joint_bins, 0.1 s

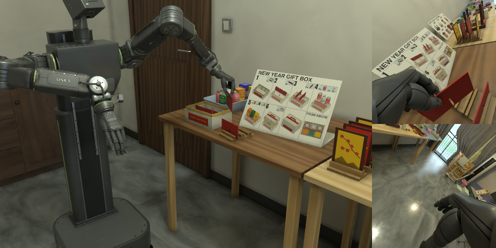R joints 101 35 -108 108 57 -68 83, 555 -91 925, 0 0 -100, 100 0 0, 81, tips 13 -10 103, 18 89 104, 3 90 105, -11 90 102, -24 88 86. L joints 125 8 115 121 125 49 89, 360 565 942, 20 -7 -98, -55 -84 -5, 0, tips 13 -34 105, 20 -46 105, 4 -45 106, -8 -33 49, -17 -33 45. Torso joints 667. Base. Camera 1550 -499 1386, -77 53 -35, 57 82 -2

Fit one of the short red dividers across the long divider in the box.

128 128 128 128 128 128 128 255 128 128 128 128 128 128 128 128 128 128 128 128 128 128 128 132 136 120 125 115 142 118 0 128 128 128 128 128 128 128 128 128 128 128 128 128 128 128 128 128 128 128
